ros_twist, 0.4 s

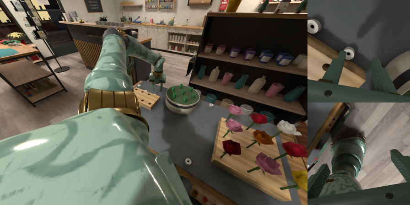R 354 -210 302, 0 0 -100, 0 -100 0, 110. L 342 658 65, -1 0 -100, 88 -47 -1, 46. Base. Head 70 43. Camera 102 78 511, 25 69 -68, 94 -34 0

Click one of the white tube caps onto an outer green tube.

right_twist: {linear: {x: 0.000, y: 0.000, z: 0.000}, angular: {x: 0.00, y: 0.00, z: 0.00}}
right_gripper: {position: 0.110}
left_twist: {linear: {x: -0.007, y: 0.001, z: -0.002}, angular: {x: 0.01, y: 0.00, z: -0.12}}
left_gripper: {position: 0.046}
cmd_vel: {linear: {x: 0.000, y: 0.000}, angular: {z: 0.000}}
head: {pan: 0.00, tilt: 0.00}
